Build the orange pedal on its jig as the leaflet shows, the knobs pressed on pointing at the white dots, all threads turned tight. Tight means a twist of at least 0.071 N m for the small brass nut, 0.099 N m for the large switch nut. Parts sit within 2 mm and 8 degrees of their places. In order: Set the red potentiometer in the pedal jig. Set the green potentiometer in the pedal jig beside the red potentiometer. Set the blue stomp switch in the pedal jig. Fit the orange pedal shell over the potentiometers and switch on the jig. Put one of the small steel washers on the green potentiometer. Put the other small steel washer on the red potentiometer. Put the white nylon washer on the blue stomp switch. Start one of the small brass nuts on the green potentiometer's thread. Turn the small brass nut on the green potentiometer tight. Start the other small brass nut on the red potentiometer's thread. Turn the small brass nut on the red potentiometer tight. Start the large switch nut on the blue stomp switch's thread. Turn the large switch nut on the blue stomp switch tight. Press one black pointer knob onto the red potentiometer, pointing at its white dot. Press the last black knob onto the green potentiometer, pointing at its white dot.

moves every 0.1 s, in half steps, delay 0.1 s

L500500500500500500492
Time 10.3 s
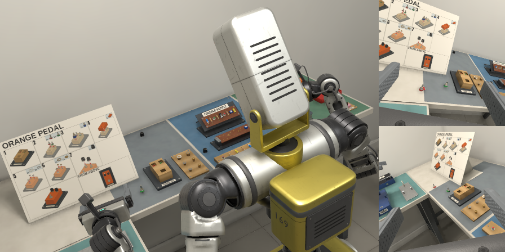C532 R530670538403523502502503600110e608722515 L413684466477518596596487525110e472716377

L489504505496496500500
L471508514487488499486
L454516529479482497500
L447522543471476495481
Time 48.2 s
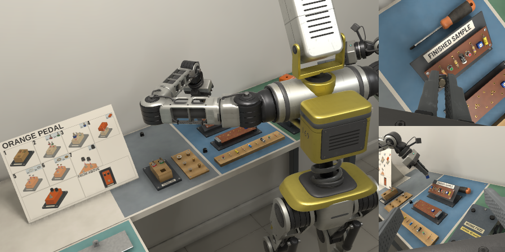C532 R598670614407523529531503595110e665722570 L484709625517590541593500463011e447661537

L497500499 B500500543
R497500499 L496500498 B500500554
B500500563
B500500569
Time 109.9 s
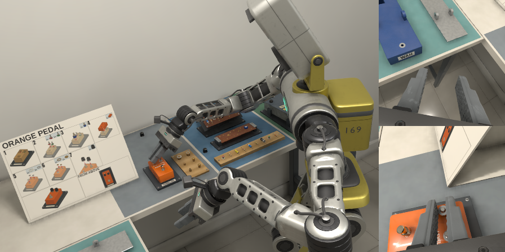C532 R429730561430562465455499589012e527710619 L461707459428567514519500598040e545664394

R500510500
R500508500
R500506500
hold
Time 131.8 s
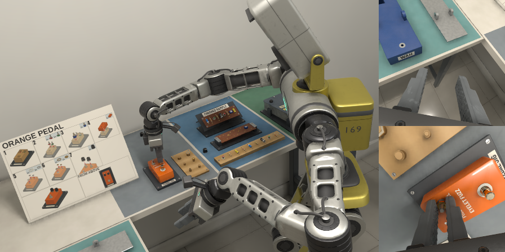C532 R437734566500600500505500400013e499678603 L461707459428567514519500598040e545664394

R500500500500614500500e503514498
R500500500500618500500
R500500500500618500500
R500500500500618500500
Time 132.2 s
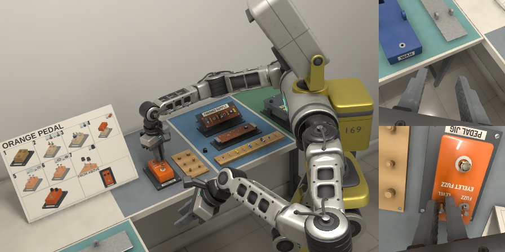C532 R437734566500600500429500430012e499680602 L461708459428568514519500598040e545664394

R500500500500620500500
R500500500501620502500
R500500500501618502500
R500500500500618500500
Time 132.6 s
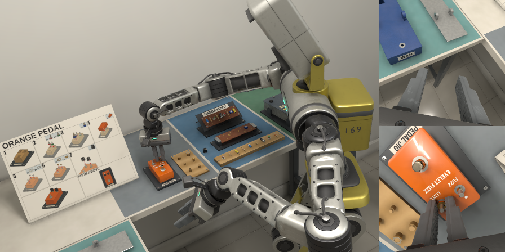C532 R437734566500600501401500512012e499681602 L461707459428567514519500598040e545664394

R500500500500618500500
R500500500500618500500e503516493
R500500500500618500500
R500500500500620500500
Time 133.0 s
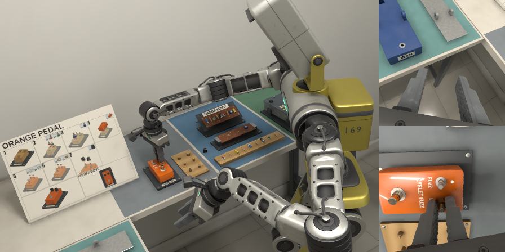C532 R437734566500600500447500585012e500683601 L461707459428567514519500598040e545664394

R500500500500620500500
R500500500500618500500
R500500500500618500500
R502500499500618500500
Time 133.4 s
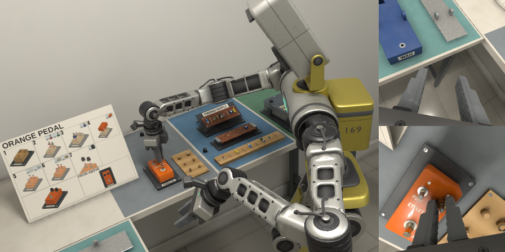C532 R437734566500600500533500594012e500686600 L461707459428567514519500598040e545664394

R502500499500618500500e504518491
R500500500502618499500
R500500500500618500500
R500500500500618500500
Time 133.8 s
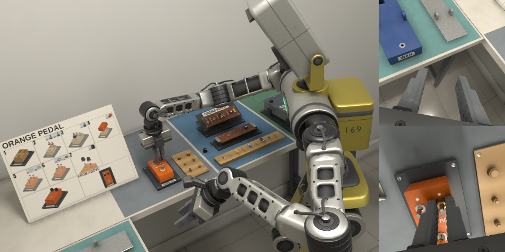C532 R437734566500600500594500534012e501689598 L461707459428567514519500598040e545664394

R500500500500618500500
R500500500500604500510
R500500500500520500506
R500500500500430500500
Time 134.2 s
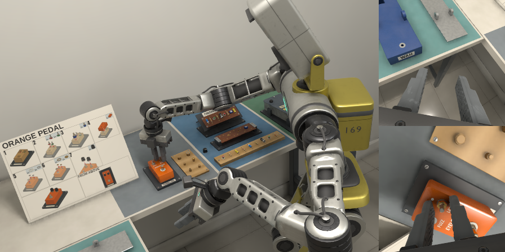C532 R437734566500600500593500462022e501692596 L461707459428567514519500598040e545664394

R500500500500390500500
R500500500500382500500
R500500500500382500500e498494504
R500500500499382498500
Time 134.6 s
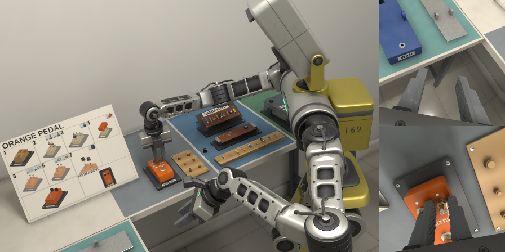C532 R437734566500600500592500539018e501689598 L461707459428567514519500598040e545664394

R500502500499380498500
R500500500500380500500
R500500500500382500500
R500500500500382500500
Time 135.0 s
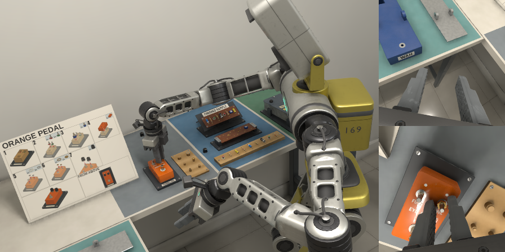C532 R437734566501600500538500593018e500687599 L461707459428567514519500598040e545664394

R498500501498382501500
R500498500498382501500
R500500500500382500500
R500500500500380500500
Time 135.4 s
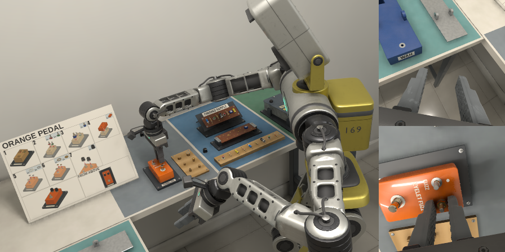C532 R437734566500600500443500582018e500684601 L461707459428567514519500598040e545664394

R500500500500380500500
R500500500500382500500
R500498500500382500500
R500500500500382500500
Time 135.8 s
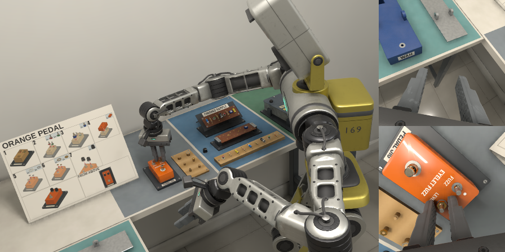C532 R437734566500600501400500506018e499681602 L461707459428567514519500598040e545664394

R500500500500382500500e501500502
R500500500500382500500
R500500500499380498500
R500500500500380500500
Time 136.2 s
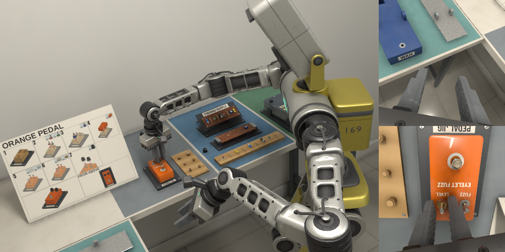C532 R437734566499600500424500434018e499680603 L461707459428567514519500598040e545664394

R500500500500382500500
R500500500500390500500
R500500500500432500500
R500500500500476500500
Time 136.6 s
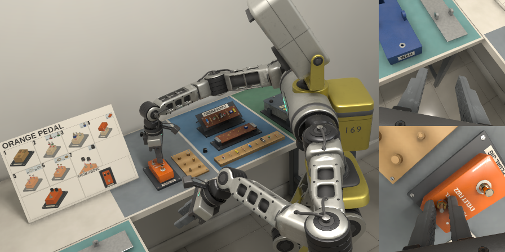C532 R437734566499600500508500400018e499678603 L461707459428567514519500598040e545664394

hold
hold
R500500500500550500495
R500500500500600500500
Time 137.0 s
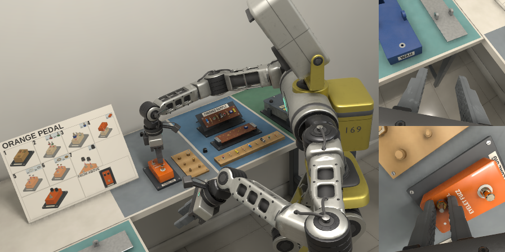C532 R437734566499600500508500400018e499678603 L461707459428567514519500598040e545664394

R500500500500616500500
R500500500500618500496
R500500500500620500500
R500500500500618500500e501514494
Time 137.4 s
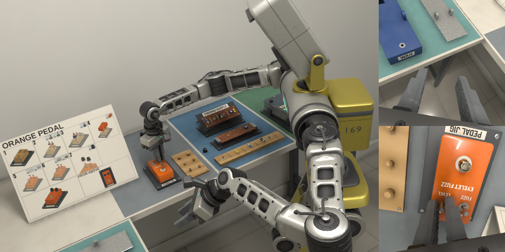C532 R437734566500600500429500430011e499679603 L461707459428567514519500598040e545664394

R500500500500618500500
R500500500500618500497
R500500500500618500500
R500500500500620500500
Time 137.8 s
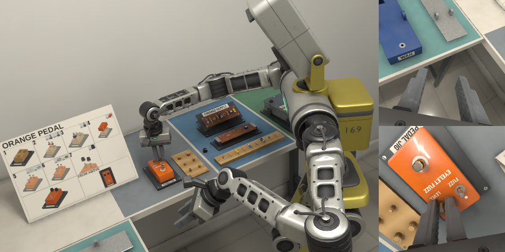C532 R437734566500600500400500500011e499681602 L461707459428567514519500598040e545664394

R500500500500620500500
R500500500500618500500
R500500500500618500500
R500500500500618500500
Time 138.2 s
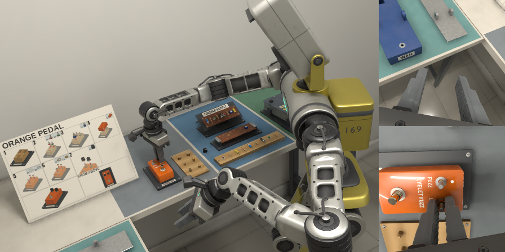C532 R437734566501600500447500585011e500683601 L461707459428567514519500598040e545664394

R500500500500618500500e503518493
R500500500500620500500
R500502500500620500500
R500500500502618499500
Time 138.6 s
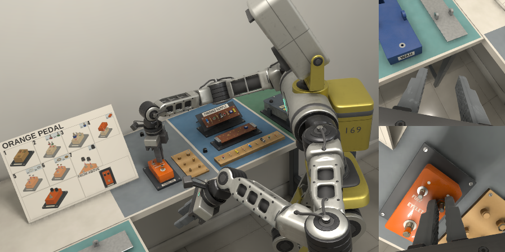C532 R437734566500600499533500594011e500686600 L461708459428567514519500598040e545664394

R500500500502618499500
R500500500500618500500
R500500500500618500500
R500500500500618500500e503518486
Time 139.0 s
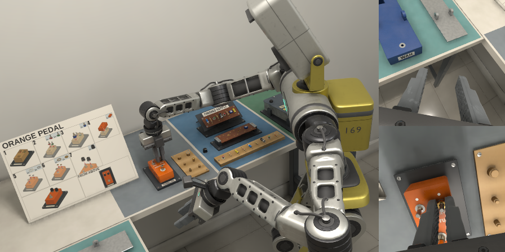C532 R437734566500600499594500534011e501689599 L461707459428567514519500598040e545664394

R500500500500620500500
R500500500500604500507
R500500500502520499500
R500502500502430499500
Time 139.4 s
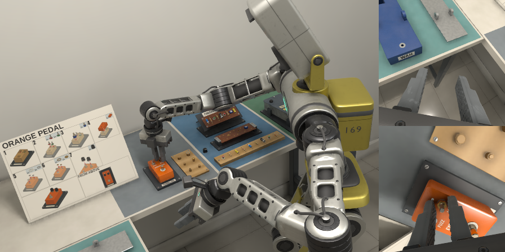C532 R437734566500600499592500462018e501692596 L461707459428567514519500598040e545664394

R500500500500388500500
R500500500498382501500
R500500500500382500500
R500500500500380500500
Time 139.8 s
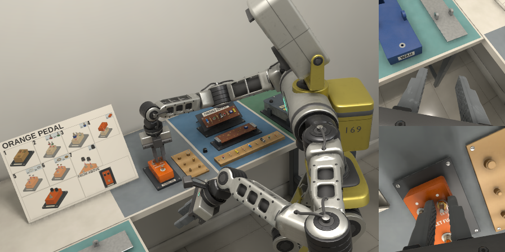C532 R437734566500600500592500538018e501689598 L461707459428567514519500598040e545664394

R500500500500380500500
R500500500500382500500
R500500500500382500500
R500500500500382500500e499494503
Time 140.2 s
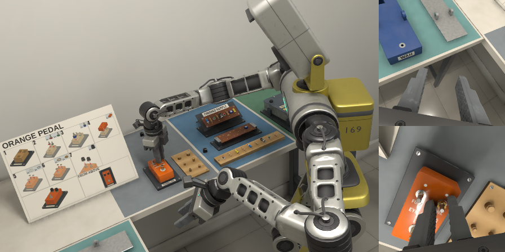C532 R437734566500600500528500596018e500686600 L461707459428567514519500598040e545664394

R500498500500382500500
R500500500500382500500
R500500500500382500500
R500500500499380498500
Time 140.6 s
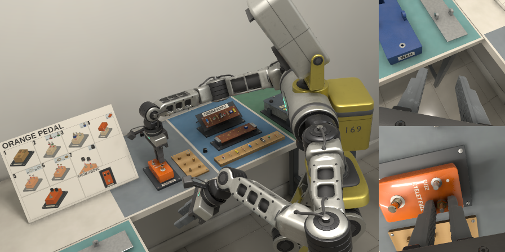C532 R437734566500600500443500582018e500684601 L461707459428567514519500598040e545664394

R500500500500380500500
R500500500500382500500
R500500500500382500500
R498500501500382500500
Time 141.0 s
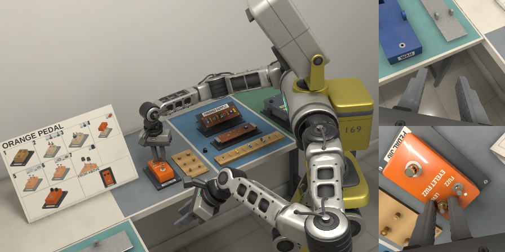C532 R437734566500600501400500506018e499681602 L461707459428567514519500598040e545664394

R500500500500382500500
R500500500500382500500e499498503
R500500500500380500500
R500500500500380500500
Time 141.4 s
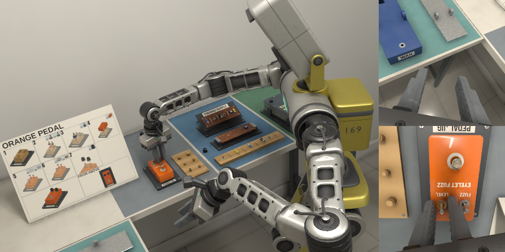C532 R437734566499600500424500434018e499680603 L461708459428567514519500598040e545664394

R500498500500382500500
R500500500502390499500
R500500500500432500500
R500500500499476498500
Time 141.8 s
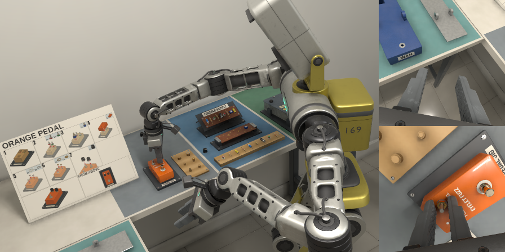C532 R437734566499600500502500400018e499678603 L461707459428567514519500598040e545664394

hold
R500500500500500500500
hold
hold
R500500500500550500495
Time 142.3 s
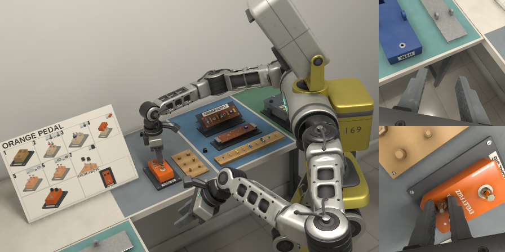C532 R437734566500600500513500401018e499678603 L461707459428567514519500598040e545664394

R500500500500600500500
R500500500500618500496
R500500500500618500500
R500500500500618500497e501514494
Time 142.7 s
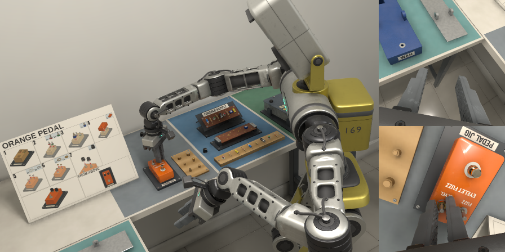C532 R437734566500600500456500410012e499679603 L461707459428567514519500598040e545664394

R500500500500618500497
R500500500500618500497
R500500500500620500497
R500500500500620500497
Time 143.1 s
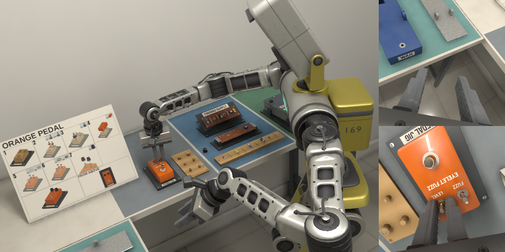C532 R437734566500600500402500478012e499681602 L461707459428567514519500598040e545664394

R500500500500618500497
R500500500500618500497
R500500500500618500497
R500500500500618500497
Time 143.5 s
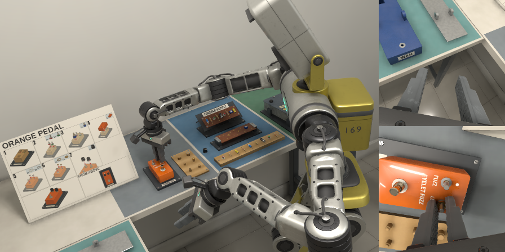C532 R437734566500600500429500571012e500682601 L461708459428567514519500598040e545664394

R500500500500618500497e502516492
R500500500500620500497
R500500500500620500497
R500500500500618500497
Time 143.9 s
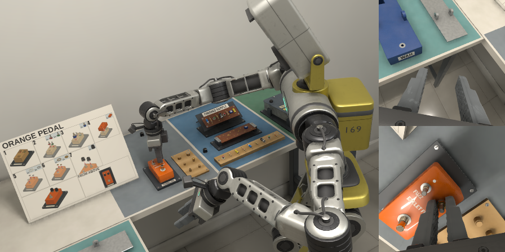C532 R437734566500600500511500599012e500685600 L461707459428567514519500598040e545664394

R500500500500618500497
R500500500500618500497
R500500500502618499497
R500500500500618500497
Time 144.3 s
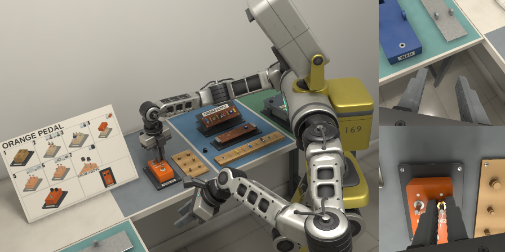C532 R437734566500600499584500554012e501688599 L461707459428567514519500598040e545664394

R500500500500620500497e504520488
R500500500500620500497
R500500500500602500510
R500500500500518500505
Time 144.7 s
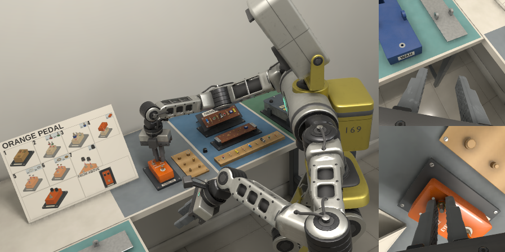C532 R437734566500600500598500479012e501691597 L461708459428568514519500598040e545664394

R500500500500430500500
R500500500500390500500
R500500500500382500500
R500500500500382500500
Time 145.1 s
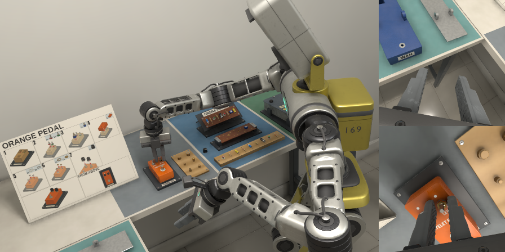C532 R437734566500600500598500517017e501690598 L461707459428567514519500598040e545664394

R500500500500382500500
R500500500500382500500
R500500500500382500500
R500500500500380500500
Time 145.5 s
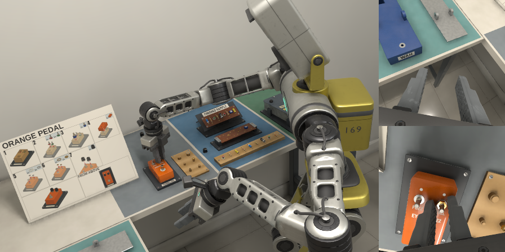C532 R437734566500600500548500587017e500687600 L461707459428567514519500598040e545664394

R500500500500380500500e498496501
R500500500500382500500
R502500499500382500500
R500498500500382500500
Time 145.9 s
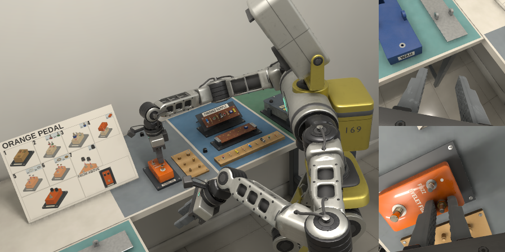C532 R437734566500600500472500596017e500685600 L461707459428567514519500598040e545664394

R500500500500382500500
R498500501500382500500
R500500500500380500500
R500500500500380500500
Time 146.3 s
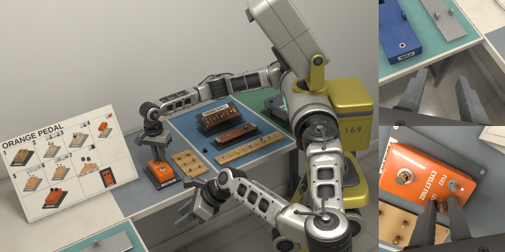C532 R437734566500600500404500529017e500682602 L461707459428567514519500598040e545664394

R500500500500382500500
R500500500500382500500
R500500500500382500500
R500500500502382499500
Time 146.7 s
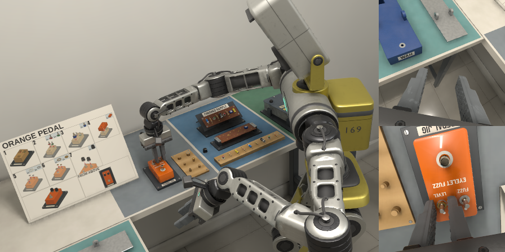C532 R437734566499600500418500443017e499680603 L461707459428567514519500598040e545664394

R500500500500382500500
R500500500499380498500
R498500501500390500500
R500500500500432500500
